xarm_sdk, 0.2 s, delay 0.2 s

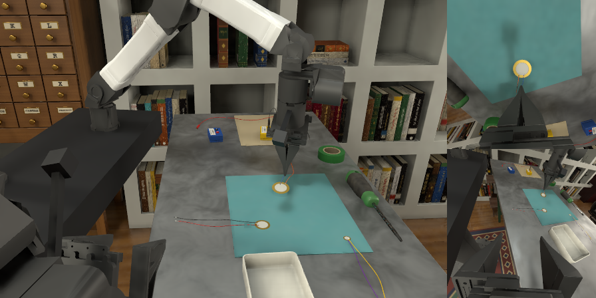R 304 -166 96, 23 83 -52, 97 -18 14, 75. L 504 177 31, 1 13 -99, -99 11 0, 0. Camera 466 -523 398, -12 90 -42, 99 13 0
right.set_servo_cartesian([304.0, -165.8, 95.7, 165.2, -57.7, 92.1])
right.set_gripper_position(850)
left.set_servo_cartesian([504.1, 176.7, 30.6, 179.8, 7.3, -96.2])
left.set_gripper_position(0)

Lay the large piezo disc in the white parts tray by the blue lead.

right.set_servo_cartesian([304.0, -165.9, 95.7, 165.2, -57.7, 92.1])
left.set_servo_cartesian([508.3, 160.3, 108.0, 183.9, 18.0, -106.3])
